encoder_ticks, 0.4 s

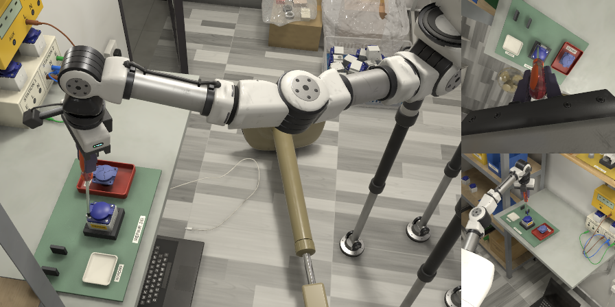R joints -18 99 74 35 -80 -97 148, 965 3 260, 17 -2 -98, 26 -96 6, 22. Torso joints 679. Base. Camera 883 662 1066, -18 -59 -79, -96 29 0
1845,3180,2885,2446,1138,940,3730,22,679,0,0,2048

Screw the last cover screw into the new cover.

1847,3178,2880,2445,1145,939,3143,0,679,0,0,2048
